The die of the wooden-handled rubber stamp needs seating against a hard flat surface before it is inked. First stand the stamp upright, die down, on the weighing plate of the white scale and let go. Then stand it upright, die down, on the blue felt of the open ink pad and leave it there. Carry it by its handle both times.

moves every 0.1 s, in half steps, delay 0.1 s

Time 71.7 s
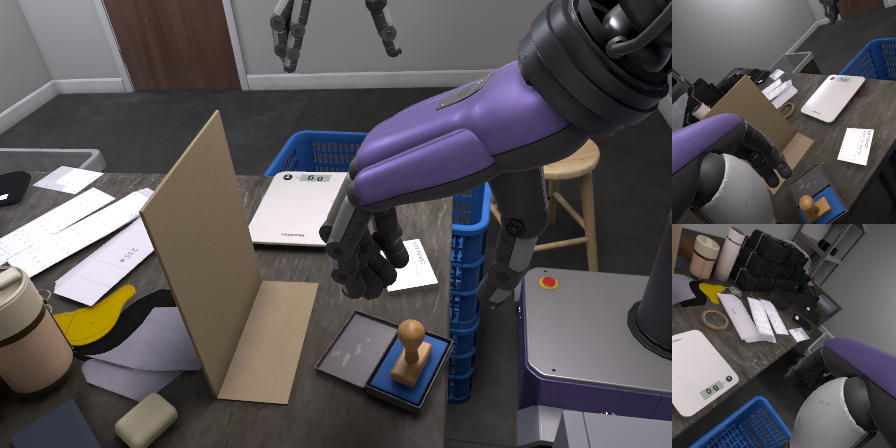C537 R494584496500600500400500490168t526481716i537682718m507683719r478684713l451681680e585495609 L518591347499600500586501449080t527471718i537365719m507365719r478364713l452361691e632581270

hold
hold
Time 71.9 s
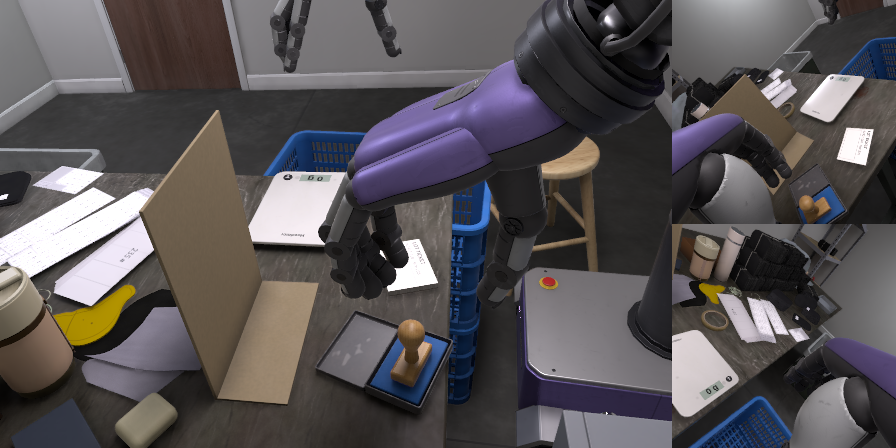C537 R494584496500600500400500490168t526481716i537682718m507683719r478684713l451681680e586495609 L518591347500600500586500449080t527471718i537365719m507365719r478364713l452361691e631581270

hold
L504500500
hold
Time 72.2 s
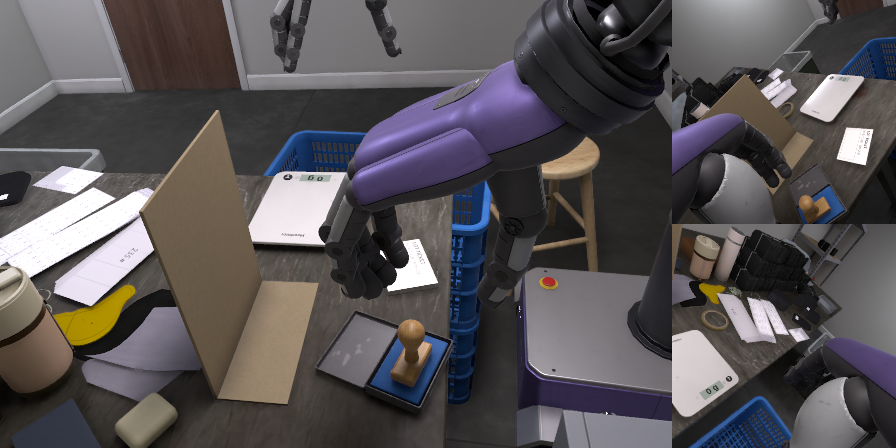C537 R494584496500600500400500490168t526481716i537682718m507683719r478684713l451681680e586495609 L518591347500600500586500449080t527471718i537365719m507365719r478364713l452361691e631581270

hold
hold
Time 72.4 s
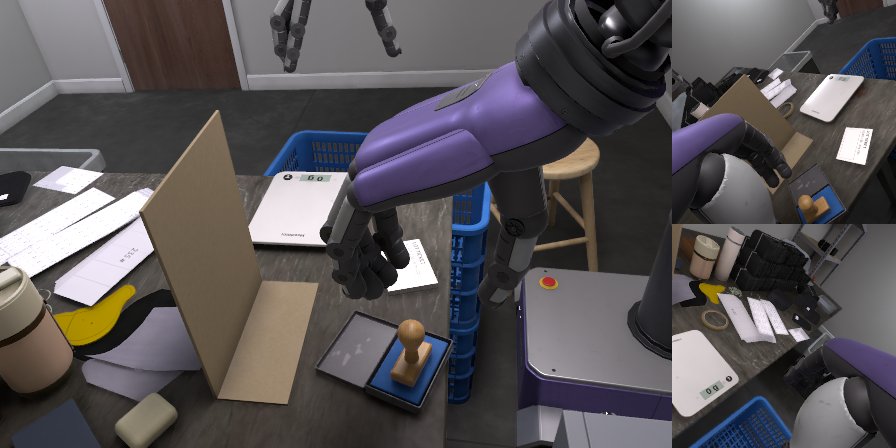C537 R494584496500600500400500490168t526481716i537682718m507683719r478684713l451681680e586495609 L518591347500600500586500449080t527471718i537365719m507365719r478364713l452361691e631581270

hold
hold
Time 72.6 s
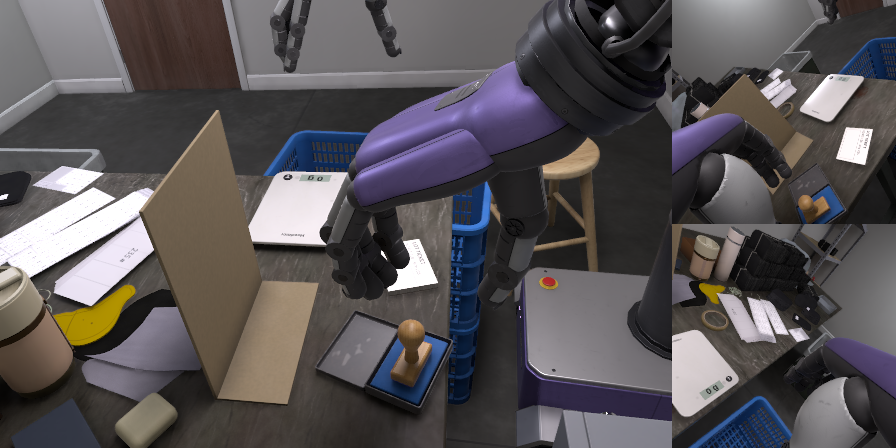C537 R494584496500600500400500490168t526481716i537682718m507683719r478684713l451681680e586495609 L518591347500600500586500449080t527471718i537365719m507365719r478364713l452361691e631581270

hold
hold
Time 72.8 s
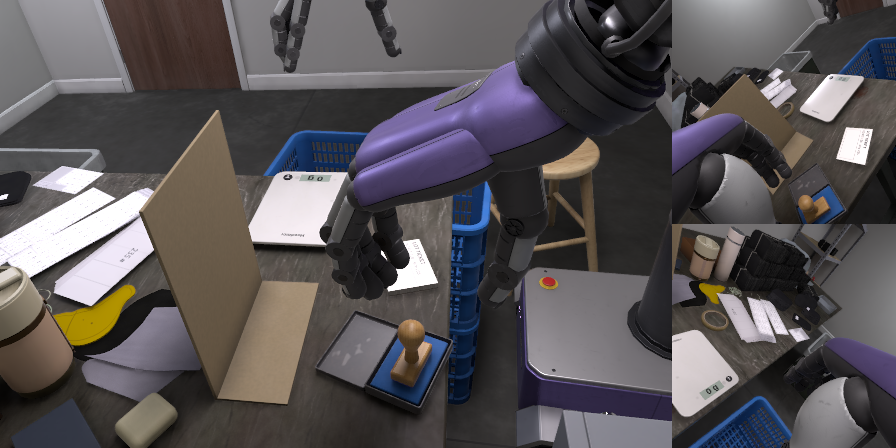C537 R494584496500600500400500490168t526481716i537682718m507683719r478684713l451681680e586495609 L518591347500600500586500449080t527471718i537365719m507365719r478364713l452361691e631581270

hold
hold
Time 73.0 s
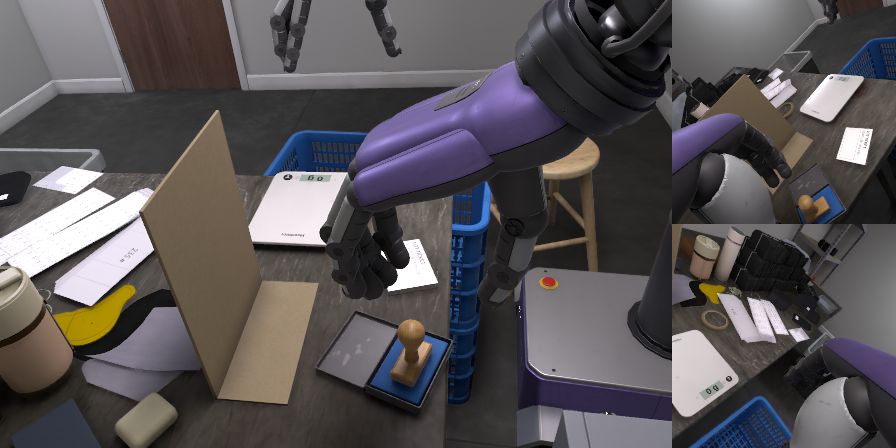C537 R494584496500600500400500490168t526481716i537682718m507683719r478684713l451681680e586495609 L518591347500600500586500449080t527471718i537365719m507365719r478364713l452361691e631581270

done
